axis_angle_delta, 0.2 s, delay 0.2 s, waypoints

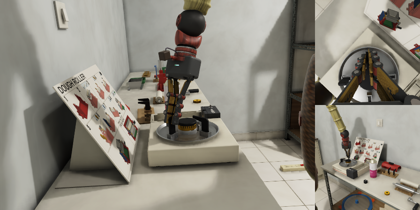R 534 158 124, 12 33 -94, 94 -35 0, 5. Base. Camera 244 832 371, 43 -86 -27, -90 -43 -7

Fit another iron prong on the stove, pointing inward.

position: 0.0 0.0 -1.2; rotation: 0.92 0.32 0.22 0.5; gripper: 0.0
base: 0.0 0.0 0.0
